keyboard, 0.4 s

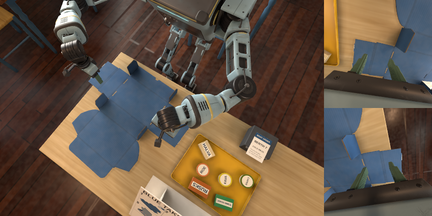R -355 845 456, 8 99 -7, -80 11 59, 60. L -13 845 193, -10 99 6, -80 -11 59, 60. Base. Camera 946, -2 94 33, 100 2 0

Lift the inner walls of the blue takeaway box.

R> a17 f23 w73 i1 j2 x1 L> d75 f23 w4 k1 l2
